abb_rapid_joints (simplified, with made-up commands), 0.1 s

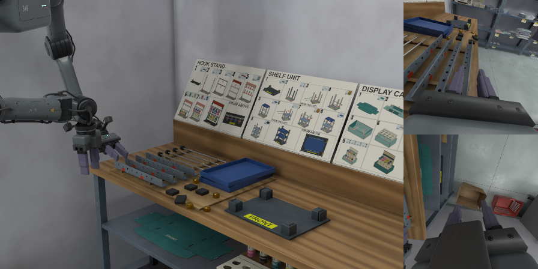R joints -5 8 -64 93 23 -83 59, 211 36 139, 4 -1 -100, -29 -96 0, 48. L joints -19 41 -45 54 19 54 -147, 228 347 78, 72 -60 -34, -64 -77 0, 32. Torso joints 772. Base. Camera 788 -1600 754, -12 95 -28, 99 12 -1
T_ROB_R: MoveAbsJ [-4.6,8.1,-64.2,93.4,22.7,-83.0,58.8], v10, fine, tool0;
T_ROB_R: g_MoveTo 47.9;
T_ROB_L: MoveAbsJ [-19.1,40.8,-44.7,54.3,19.2,53.9,-147.2], v10, fine, tool0;
T_ROB_L: g_MoveTo 31.9;
Set_torso [772.1];
Set_base [0.0,0.0,0.0];

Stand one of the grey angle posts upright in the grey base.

T_ROB_R: MoveAbsJ [-4.7,8.2,-64.2,93.5,22.7,-83.1,58.8], v10, fine, tool0;
T_ROB_L: MoveAbsJ [-18.6,40.2,-44.8,53.3,19.0,54.4,-147.2], v40, fine, tool0;
T_ROB_L: g_MoveTo 31.3;
Set_base [0.2,0.0,0.0];
